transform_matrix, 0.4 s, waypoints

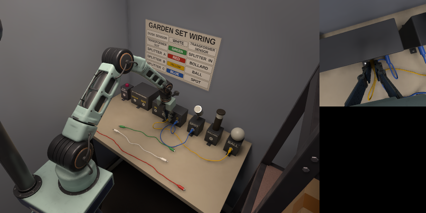R 641 -130 57, 26 -6 -96, -21 -98 0, 13. Base. Camera -257 -420 857, 74 29 -60, 40 -91 6
matrix: 0.943 -0.210 0.257 0.641 -0.201 -0.978 -0.059 -0.130 0.264 0.004 -0.964 0.057; gripper: 0.013
base: 0.000 0.000 0.000

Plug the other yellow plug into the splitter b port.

matrix: 0.923 -0.210 0.323 0.667 -0.197 -0.978 -0.073 -0.136 0.331 0.004 -0.944 0.065; gripper: 0.000
